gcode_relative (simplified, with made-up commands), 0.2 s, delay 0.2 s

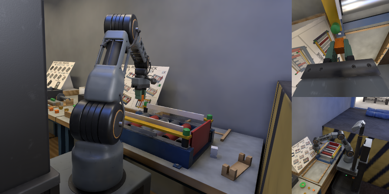R 496 208 143, 0 -1 -100, -100 4 0, 21. Base. Camera -223 -362 299, 79 59 -17, 60 -80 6

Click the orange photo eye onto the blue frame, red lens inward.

G91 G1 X0.2 Y0.3 Z-9.0 A0.0 B0.0 C0.0 S0.0
